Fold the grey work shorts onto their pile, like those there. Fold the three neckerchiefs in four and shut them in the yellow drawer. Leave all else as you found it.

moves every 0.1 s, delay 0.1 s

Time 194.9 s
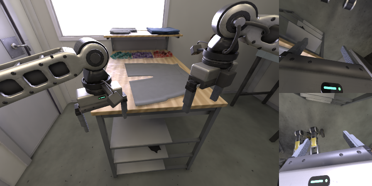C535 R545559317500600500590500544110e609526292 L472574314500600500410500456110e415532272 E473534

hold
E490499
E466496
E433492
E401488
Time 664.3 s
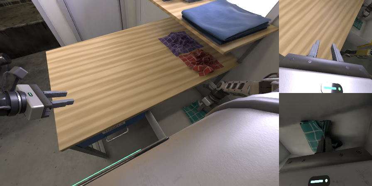C558 R596679328474596487585529543003e596570292 L433596305548571552573500432039e372528220 E474557

hold
hold
hold
hold
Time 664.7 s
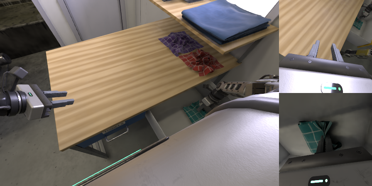C558 R597680328474595487585530543004e594572293 L433596305548571552573500432039e373528220 E474557

R501499501500500500519
R502497501
R502498501
hold
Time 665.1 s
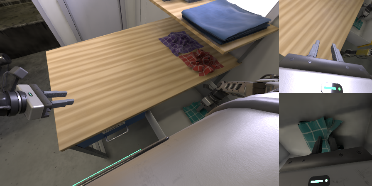C558 R597679328473595486585530543023e595571293 L432596305548571552573500432039e372528219 E474557

hold
hold
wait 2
R504494502501500498503
R508488504502500496507
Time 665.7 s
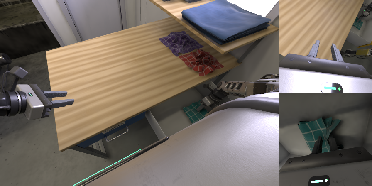C558 R597679328474595487585530543023e595571293 L433596305548571552573500432039e372528219 E474557

R509481504503500493500
R505476503504500492510
R501472500504500492500
R497472498504500493500
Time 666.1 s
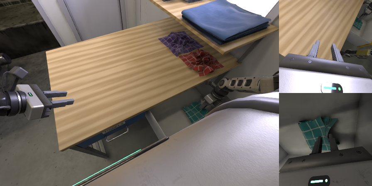C558 R600672330482598491587520545033e603560292 L432596305548571552573500432039e372528219 E474557

R494472497505500494500
R493473496505500495500
R491474495506500496500
R489475494508500497500
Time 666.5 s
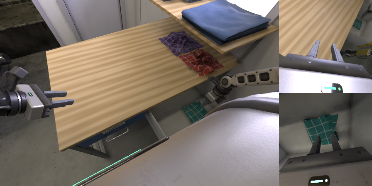C558 R598660329492600498589508546033e610544292 L432596305548571552573500432039e372528220 E474557

R488475491509501497500
R487476490508501498500
R488481491507500499500
R491487494505500499500
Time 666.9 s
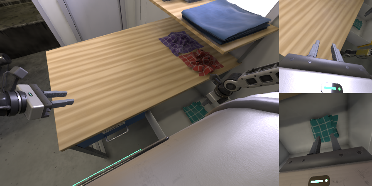C558 R593649326497599510589498546033e613531291 L433596305548571552573500432039e372528220 E474557

R495494496
R499498499501500500500
hold
hold
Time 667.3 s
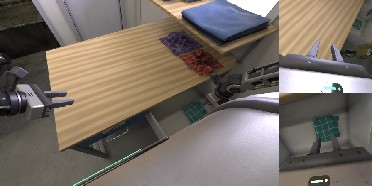C558 R591645324498599515589495546033e613527291 L433596305548571552573500432039e372528220 E474557

R500496500501502501500
R500490501503504502500
R499482503505507503500
R498477505507509504503
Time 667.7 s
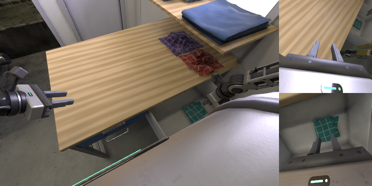C558 R591643324497598517590495543033e614524290 L432596305548571552573500432039e372528219 E474557

R497474506509511505500
R497474508510512506500
R497478509510513505500
R498484511510514504500
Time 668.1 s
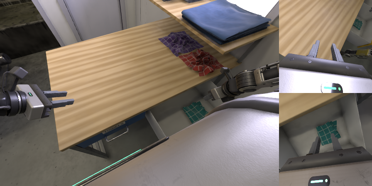C558 R590633327494595530596497529036e614515287 L433596305548571552573500432039e373528219 E474557

R498488514511514503500
R498490517511514501500
R498491521511514500500
R499492525511514500503
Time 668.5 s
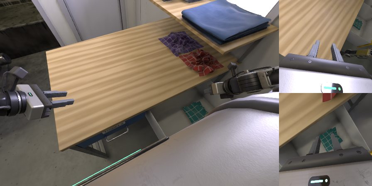C558 R589627333498589545600498508036e616516282 L432596305548571552573500432039e372528220 E474557

R499492529511514500500
R499494530510514500500
R499495530509513500500
R499497527508511500500
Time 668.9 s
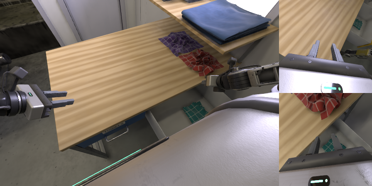C558 R589624344509581558599498487039e616521284 L432596305548571552573500432039e372528220 E474557

R500498521507508499500
R499498515505506499500
R500499508
hold
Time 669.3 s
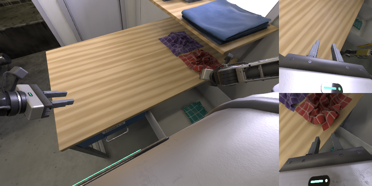C558 R589623354518575564597499474039e615526288 L432596305548571552573500432039e372528219 E474557

hold
hold
R500501504500502500500
R502503510501505500496
R503506516502508500500
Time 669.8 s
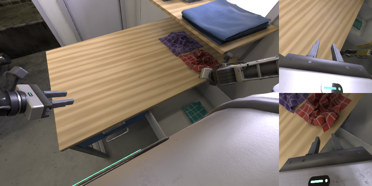C558 R589623355519574564596499473039e614527289 L432596305548571552573500432039e372528220 E474557

R505508519502510499500
R506511519502511499500
R507513518502511499500
R508515517502510499500
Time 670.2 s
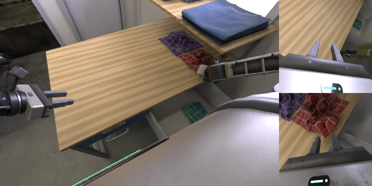C558 R591627363530572563591499458035e610535296 L433596305548571552573500432039e372528219 E474557

R508516516502508499497
R507516512501505500500e489512512
R505513508500503500500
R503506504
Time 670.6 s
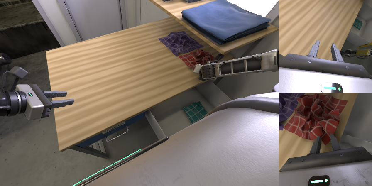C558 R594633369536571561586499449032e607540300 L432596305548571552573500432039e372528219 E474557

R501505500
hold
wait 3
R500505499499500500495
hold
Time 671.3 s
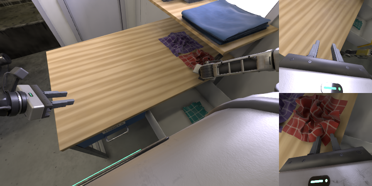C558 R595634370537570561585500448032e606541301 L433596305548571552573500432039e373528220 E474557

R500504499
hold
R500504499499499501496
hold
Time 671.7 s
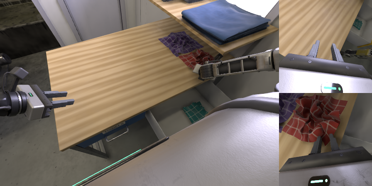C558 R595634370538570561585499448027e606541301 L433596305548571552573500432039e373528220 E474557

hold
hold
R501504499499500500494
hold
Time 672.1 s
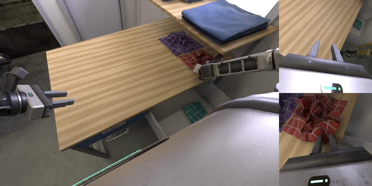C558 R595634370537570561585500448018e606541301 L433596305548571552573500432039e373528220 E474557

R500504499
hold
R500504499499500501496
hold
hold
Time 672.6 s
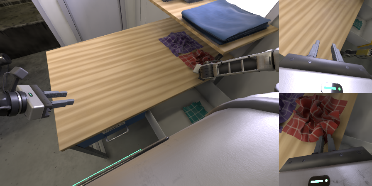C558 R595634370537570561585500448014e606541301 L433596305548571552573500432039e373528220 E474557

hold
R500504499499499500496
hold
R500504499499499500497
hold
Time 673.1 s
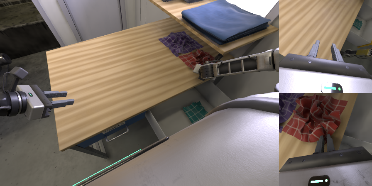C558 R595634370537570561585500448010e606541301 L433596305548571552573500432039e373528220 E474557

hold
R500504499499500501500
hold
hold
R500504499499500500495
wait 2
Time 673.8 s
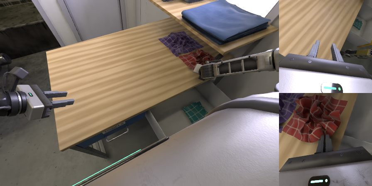C558 R595634370537570561585500448002e606541301 L433596305548571552573500432039e373528220 E474557

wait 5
R494503497499499501500 L500500501
R487501496499498501500 L500499501500500499500
R479499494499497500500 L499499501501500499500
R473497493499497500500 L498499501502499499500
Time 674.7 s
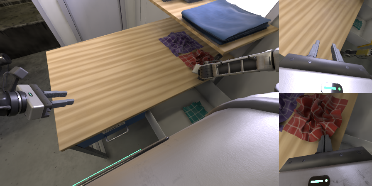C558 R593634369537570561586500448002e606541301 L432596305548571552573500432039e372528220 E474557

R467494494500496500500 L498499501502499499500
R463493495500496500500 L499498501502499498500
R461493496500494500500 L498498502502499498500
R460494498500493500500 L498498502502499498497
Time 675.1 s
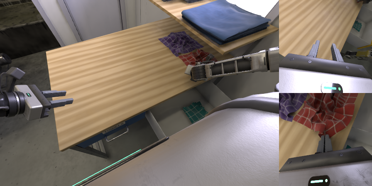C558 R579632367534571562588499453002e604543302 L432595306549568555574500433039e372529218 E474557

R460495501500493500500 L498497502502499498497
R459495502500492500500e487506512 L498497502503499498500
R459495503500492500500 L498498502
R459495504500492500500 L498498502502500498500
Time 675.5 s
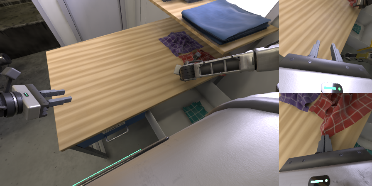C558 R562629367527571565593499463002e599546306 L431594307550565558575501434036e372530216 E474557

R459496504500492500500 L498498502502499498500
R460495504500492500500 L498498502503499498500
R462493503500493501500 L499497502503499498500
R463492502500493501500 L498498502502499498500
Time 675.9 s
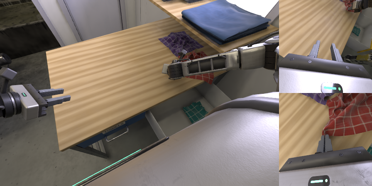C558 R545627369519571568597499474002e592550311 L430593308551562560576501435036e372531215 E474557

R464491501501492500500 L498498502502499498500
R465488501502493500500e483502511 L498498502502499498500
R465484500502493500500 L498498502502499499500
R466482500502493500500 L498498502502500499500
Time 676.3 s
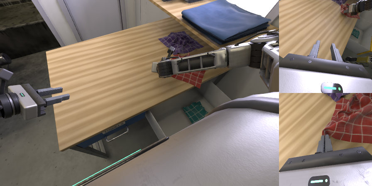C558 R529623370511570571599500484002e586552315 L429592308552558563577500436036e372532214 E474557

R466479500502493500500 L499498501502500498500
R466477500502494500500 L499498501502499498500
R467475500503494500500 L498498501502499499500
R468473500503493500500 L498498502502499499497
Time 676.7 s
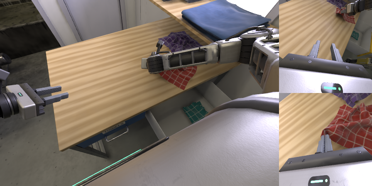C558 R515614370504568573600500494002e579552319 L429591309553555565577501437036e372534212 E474557

R469471499502493500500e486492509 L498498502502499498500
R470470499502493500500e484489510 L499498501502499498500
R471470499502493500500 L499498501502499498500
R471470498502493500500 L499498501502500498500
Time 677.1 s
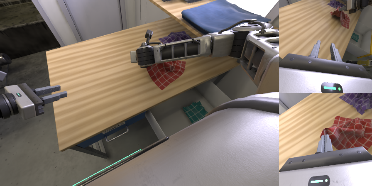C558 R500600370496565576600500505002e572548324 L428590310553552567578501438033e372535211 E474557

R473469497503494500500 L498498502502500499500
R474469497503494500500 L498498502502499499500
R476470496502494500500 L498498502502499499500
R478470496502495501500e486488506 L499498501502499498500
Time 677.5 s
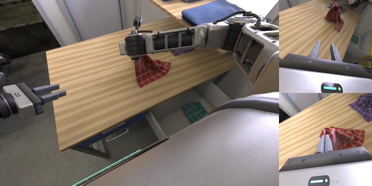C558 R489589369490562578599500513002e567546326 L427589311553549569579501439033e373537210 E474557

R478469496502496501500 L499498501
R479468496502496501500 L498498501502499499500
R480467495502496500500 L498498501502499499500
R480465495502496500500 L498499501502499498500
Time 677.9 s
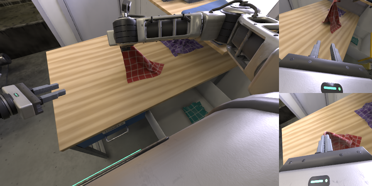C558 R480576367484560578598500520002e561541329 L427589311553546571580501439033e373538209 E474557

R481465496502496501500e487483505 L499498502
R482465496502496501500 L499498502501500499500
R483464496502496500500 L499498501502500499500
R483463495502496501500 L498498501502499498497
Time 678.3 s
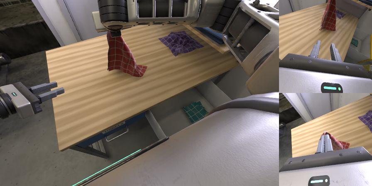C558 R472560365479558579597500526002e555534331 L426587312554543572580500440033e373539208 E474557

R483464495502496501500 L498499501502499498500
R484464496503497501500 L499498501
R484464496503496501500e485479500 L499498501502500499500
R484463496502496501500 L499498502502499498500
